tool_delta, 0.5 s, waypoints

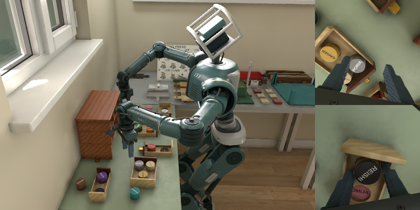R -200 811 1478, 0 100 0, 70 0 71, 46. L -122 730 930, 1 100 0, -49 0 87, 56. Base. Camera 851, 1 47 88, 100 -1 0

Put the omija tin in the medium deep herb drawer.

R474532452500500498500 L500500500
